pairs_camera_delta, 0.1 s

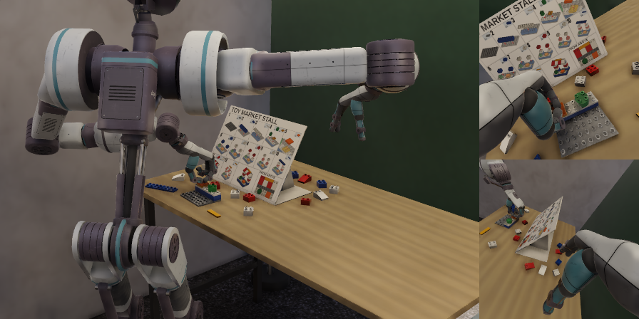R 366 -95 2017, -10 97 24, -50 -25 83, 119, tips 21 -14 152, 30 130 154, 6 130 155. L -136 87 2199, 5 98 21, -81 17 -57, 0, tips 24 -47 132, 28 -65 135, 9 -55 93. Base. Camera 826, 0 -95 -32

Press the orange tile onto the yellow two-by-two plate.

R: position x=+0 y=+0 z=+1 rotation rx=+0.0 ry=+0.1 rz=+0.0 thumb thumb_x=+0 thumb_y=+0 thumb_z=+0 index index_x=+0 index_y=+0 index_z=+0 | L: position x=-1 y=+9 z=+3 rotation rx=-0.1 ry=-0.2 rz=+0.5 thumb thumb_x=+0 thumb_y=-3 thumb_z=+1 index index_x=+0 index_y=+0 index_z=+1 middle middle_x=+0 middle_y=+0 middle_z=+0 | base forward=+0 left=+0 turn_left=+0.0
